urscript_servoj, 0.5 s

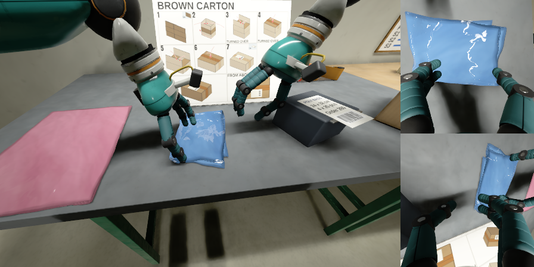R joints 73 65 -72 102 98 -59 -44, 461 -162 60, 1 40 -91, 0 91 40, 40, tips 0 -29 146, 12 28 147, -12 28 147. L joints 67 35 -61 96 73 -74 57, 437 -6 20, -1 -34 -94, -98 19 -5, 97, tips 0 57 146, 12 -56 147, -12 -57 146. Torso joints 473. Base. Head -7 40. Camera 192 -10 234, 76 -9 -65, -12 -99 0
servoj([1.2674, 1.1428, -1.2496, 1.7777, 1.7179, -1.0283, -0.7628]) # right
rq_move(175) # right
set_thumb([0.000, -0.029, 0.146]) # right
set_index([0.012, 0.028, 0.147]) # right
set_middle([-0.012, 0.028, 0.147]) # right
servoj([1.1734, 0.6108, -1.0732, 1.6752, 1.2756, -1.2912, 0.9927]) # left
rq_move(60) # left
set_thumb([0.000, 0.057, 0.146]) # left
set_index([0.012, -0.056, 0.147]) # left
set_middle([-0.012, -0.057, 0.146]) # left
set_torso([0.473])
set_base([0.000, 0.000, 0.0000])
set_head([-0.1236, 0.7048])

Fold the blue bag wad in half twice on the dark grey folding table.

servoj([1.2694, 1.0915, -1.2271, 1.6049, 1.7729, -1.0769, -0.8976]) # right
rq_move(174) # right
set_thumb([0.000, -0.030, 0.145]) # right
set_index([0.012, 0.027, 0.146]) # right
set_middle([-0.012, 0.027, 0.147]) # right
servoj([1.1524, 0.5892, -1.0966, 1.7506, 1.1515, -1.2795, 1.2924]) # left
rq_move(63) # left
set_middle([-0.012, -0.053, 0.148]) # left
set_head([-0.1217, 0.7032])
